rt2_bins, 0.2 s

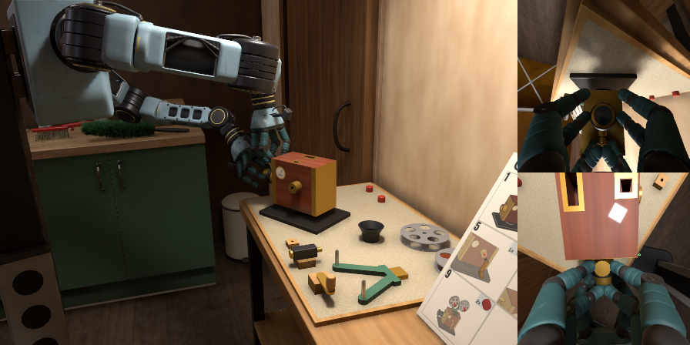R 499 -117 144, 4 -17 -98, -98 -20 0, 16, tips 19 -17 131, 19 15 131, -19 6 128, -19 -6 128. L 494 -87 85, 17 -75 -64, 97 23 0, 36, tips 19 26 131, 19 -26 131, -19 -26 131, -19 27 131. Base. Camera -81 -1028 456, 48 82 -31, 85 -52 -5

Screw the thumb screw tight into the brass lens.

0 125 126 128 129 128 166 253 128 127 128 128 131 129 128 131 129 128 125 129 128 128 128 128 128 128 172 128 128 128 128 128 128 128 128 128 128 128 128 128 128 128
